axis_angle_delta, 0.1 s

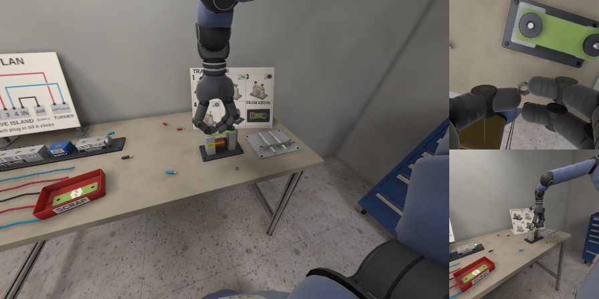R 558 -103 157, 0 0 -100, 26 -97 -1, 3, tips 0 -15 159, 15 13 161, -15 8 159. Base. Head -14 40. Camera 137 -25 433, 74 -18 -64, -24 -97 0

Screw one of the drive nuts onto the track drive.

position: 3.6 0.3 -0.2; rotation: 0.00 -0.02 1.00 21.0; gripper: 0.0; thumb: 0.0 0.3 -0.2; index: 0.0 -0.4 -0.2; middle: 0.0 0.0 0.0
base: 0.0 0.0 0.0
